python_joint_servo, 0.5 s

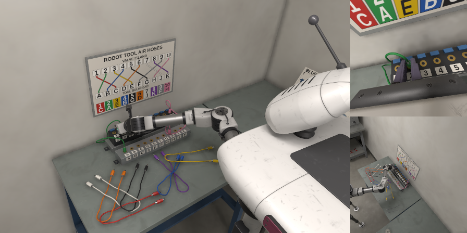R joints 24 94 -102 87 -138 56 77, 950 211 113, 79 11 -61, 14 -99 0, 12. Torso joints 622. Base. Camera -142 542 1025, 69 -41 -60, -47 -88 6
arm.servo_j([0.411, 1.638, -1.777, 1.527, -2.404, 0.970, 1.349])
arm.gripper.move(0.012)
torso.move(0.622)
base.move(0.000, 0.000, 0.000)

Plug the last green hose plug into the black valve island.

arm.servo_j([0.404, 1.610, -1.791, 1.511, -2.434, 0.959, 1.359])
arm.gripper.move(0.000)
